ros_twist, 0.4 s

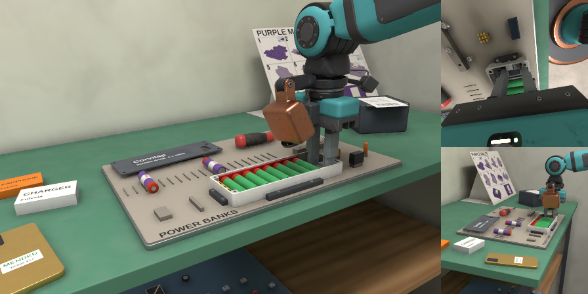R 425 -6 879, 1 0 -100, -100 4 -1, 28. Camera 25 431 1106, 82 -47 -32, -51 -86 -5

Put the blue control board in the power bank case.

twist: {linear: {x: 0.003, y: 0.001, z: 0.035}, angular: {x: 0.00, y: -0.02, z: 0.00}}
gripper: {position: 0.038}
